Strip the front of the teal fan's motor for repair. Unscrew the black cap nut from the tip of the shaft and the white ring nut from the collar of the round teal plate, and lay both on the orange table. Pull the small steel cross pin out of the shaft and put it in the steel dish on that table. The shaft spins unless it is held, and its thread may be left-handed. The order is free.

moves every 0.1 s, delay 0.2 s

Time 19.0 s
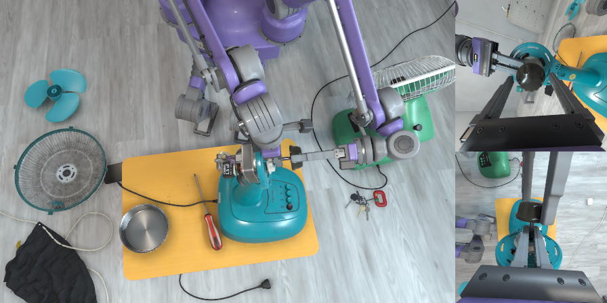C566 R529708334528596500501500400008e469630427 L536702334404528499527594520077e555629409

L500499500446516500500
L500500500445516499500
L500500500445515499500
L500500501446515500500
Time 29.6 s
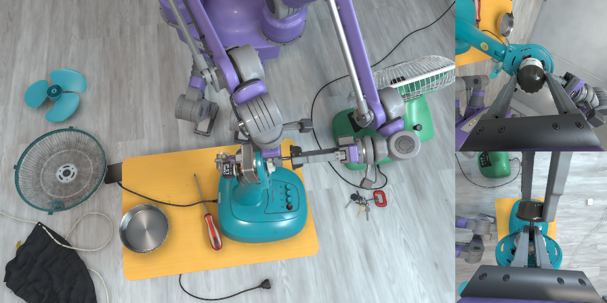C566 R529708334528596500502500400008e469630427 L537702334404528499479424439063e555629409

L500499500554485500500
L500499500555485501500
L500499499555484501500
L500498499554484501500
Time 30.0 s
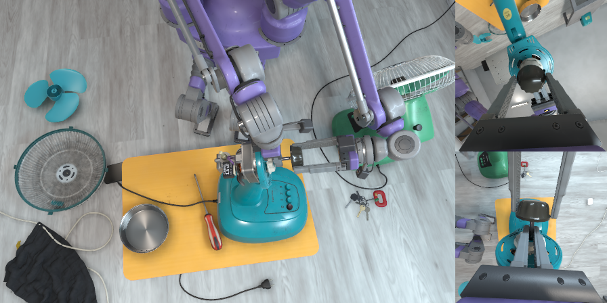C566 R529708334528596500501500400008e469630427 L537703334404528499499492400063e555629409

L500499498554484500500
L500499498555484500500
L500499498555484501500
L500499497554483501500
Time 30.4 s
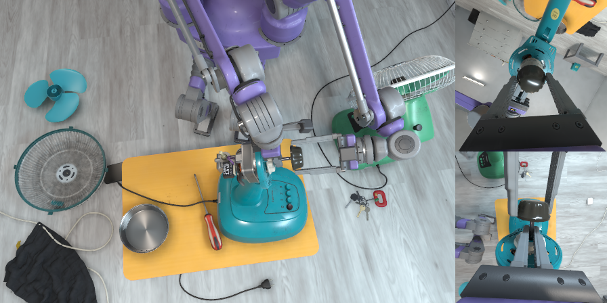C566 R529708334528596500501500400008e469630427 L537702334404528500519566427063e555629409

L500500497554483500500
L500500497554483500500
L500501497554483500500
L501501497554483500500
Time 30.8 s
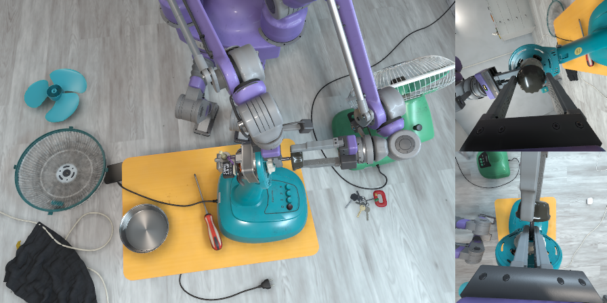C566 R529708334528596500500500400008e469630427 L537702335404528500528596502063e555629409

L501502497555483500500
L501502497555483500500
L501503497554483500500
L501503498554483500500
